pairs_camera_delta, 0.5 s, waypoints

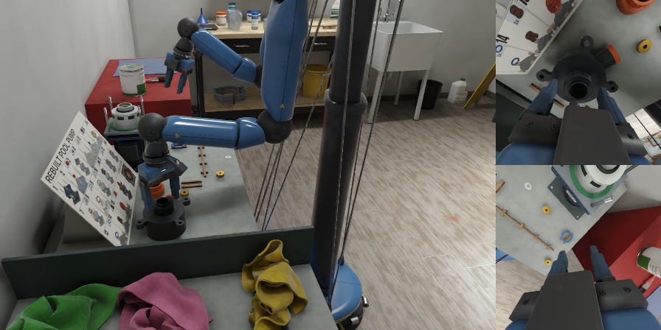R -281 -295 1411, -32 82 48, -88 -45 18, 45. L -243 98 1057, -1 86 50, 71 -35 61, 78. Base. Camera 724, 1 -86 -50

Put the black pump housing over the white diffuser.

R: position x=+0 y=+0 z=+0 | L: position x=+0 y=+20 z=+12 rotation rx=+0.0 ry=-0.1 rz=+0.1 | base forward=+0 left=+0 turn_left=+0.0
